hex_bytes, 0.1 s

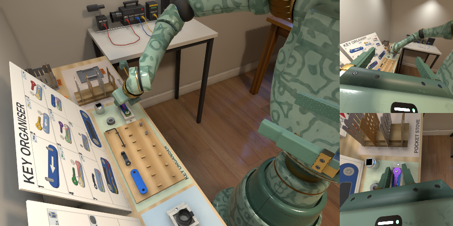R -177 538 637, -46 77 45, 70 0 72, 30. L 179 223 236, -67 7 74, 74 12 66, 110. Base. Camera 577, 1 69 73, 100 -1 0

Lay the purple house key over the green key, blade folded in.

7FF7FD805800800800AE0800800800800800800000800800800
